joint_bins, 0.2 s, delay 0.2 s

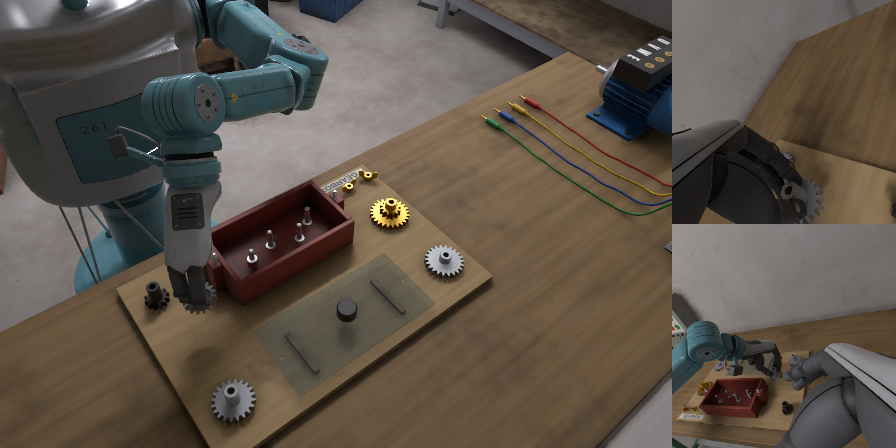R joints 100 62 -20 117 -69 91 -92, 436 -205 294, -12 82 -56, 98 0 -21, 96, tips 15 -12 123, 21 106 124, 4 106 125. L joints 110 4 -66 69 60 -83 35, 662 -45 103, 1 0 -100, -90 43 -1, 9, tips 15 -33 124, 24 -58 126, 6 -56 124. Torso joints 125. Camera 1074 -132 655, -55 39 -74, 56 83 3

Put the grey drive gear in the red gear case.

127 129 128 128 128 127 127 255 128 128 128 128 128 128 128 128 128 124 154 131 161 130 118 143 0 128 128 128 128 128 128 128 128 128 129
